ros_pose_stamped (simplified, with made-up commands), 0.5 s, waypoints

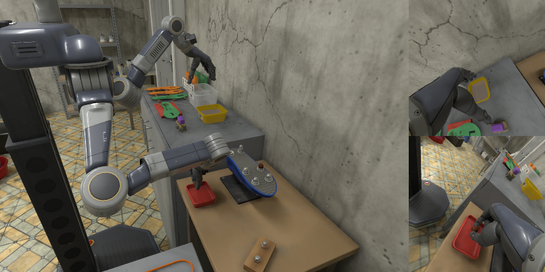R 339 -316 67, 0 0 -100, 13 99 0, 3, tips 16 34 124, 16 59 126, 7 45 63, -10 43 56, -22 41 51. L 521 -50 363, 0 0 -100, -100 0 0, 96, tips 15 12 123, 21 -106 124, 4 -106 125, -13 -107 122, -28 -104 102. Base. Camera 23 -895 608, 46 76 -47, 86 -52 0
right_pose: {position: {x: 0.3391, y: -0.3165, z: 0.0670}, orientation: {x: -0.065, y: -0.998, z: 0.002, w: 0.002}}
right_gripper: {position: 0.0035}
right_thumb: {thumb_x: 0.0156, thumb_y: 0.0336, thumb_z: 0.1240}
right_index: {index_x: 0.0156, index_y: 0.0595, index_z: 0.1255}
right_middle: {middle_x: 0.0065, middle_y: 0.0446, middle_z: 0.0629}
right_ring: {ring_x: -0.0097, ring_y: 0.0429, ring_z: 0.0557}
right_little: {little_x: -0.0219, little_y: 0.0414, little_z: 0.0506}
left_pose: {position: {x: 0.5214, y: -0.0499, z: 0.3628}, orientation: {x: 0.707, y: -0.707, z: -0.001, w: 0.000}}
left_gripper: {position: 0.0960}
left_thumb: {thumb_x: 0.0151, thumb_y: 0.0120, thumb_z: 0.1231}
left_index: {index_x: 0.0211, index_y: -0.1057, index_z: 0.1242}
left_middle: {middle_x: 0.0040, middle_y: -0.1062, middle_z: 0.1253}
left_ring: {ring_x: -0.0125, ring_y: -0.1069, ring_z: 0.1215}
left_little: {little_x: -0.0281, little_y: -0.1044, little_z: 0.1022}
base: {forward: 0.0000, left: 0.0000, turn_left: 0.000}

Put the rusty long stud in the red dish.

right_pose: {position: {x: 0.3407, y: -0.3169, z: 0.0256}, orientation: {x: -0.065, y: -0.998, z: 0.001, w: 0.002}}
right_gripper: {position: 0.0000}
right_thumb: {thumb_x: 0.0165, thumb_y: 0.0415, thumb_z: 0.1215}
right_index: {index_x: 0.0171, index_y: 0.0509, index_z: 0.1225}
right_middle: {middle_x: 0.0065, middle_y: 0.0447, middle_z: 0.0628}
right_ring: {ring_x: -0.0098, ring_y: 0.0431, ring_z: 0.0556}
right_little: {little_x: -0.0213, little_y: 0.0405, little_z: 0.0512}
left_pose: {position: {x: 0.5209, y: -0.0494, z: 0.3630}, orientation: {x: 0.707, y: -0.707, z: -0.001, w: 0.000}}
base: {forward: -0.0006, left: 0.0005, turn_left: 0.000}
